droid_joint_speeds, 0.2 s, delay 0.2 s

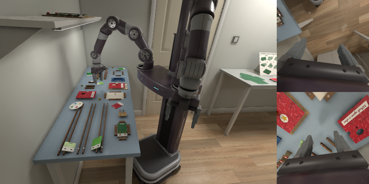R joints 41 32 26 96 1 27 18, 355 -439 86, 0 2 -100, 86 50 1, 62. L joints 41 1 20 123 0 36 -8, 272 372 220, 1 0 -100, -54 84 0, 94. Torso joints 722. Base. Camera 676 644 586, -50 -72 -48, -84 54 6

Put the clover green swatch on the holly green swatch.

[0.45, 0.61, -0.35, -0.81, 0.02, 0.57, 0.54, 0.34, 0.00, 0.00, 0.00, 0.00, 0.00, 0.00, 0.00, 0.00, 0.000, 0.000, 0.000, 0.00]
